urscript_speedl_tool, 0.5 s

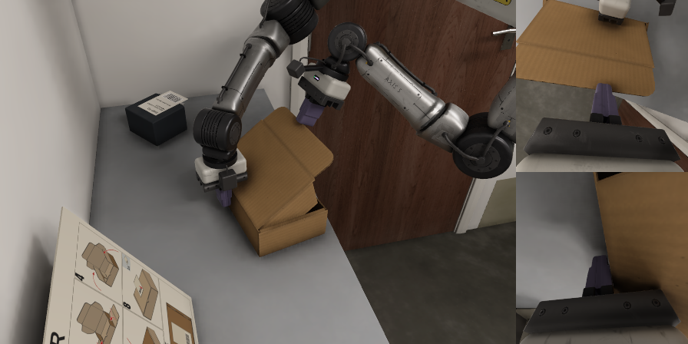R -83 646 726, 0 100 0, 91 0 42, 0. L 95 500 807, -43 88 -20, -42 0 91, 0. Base. Camera 686, -1 62 78, 100 1 0

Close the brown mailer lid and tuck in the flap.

speedl(in_tool([0.000, 0.000, 0.002, 0.00, 0.00, 0.00]), a=5) # right
rq_move(255) # right
speedl(in_tool([-0.059, 0.001, 0.072, 0.00, 0.32, 0.01]), a=5) # left
rq_move(255) # left
set_base([0.000, 0.000, 0.000])
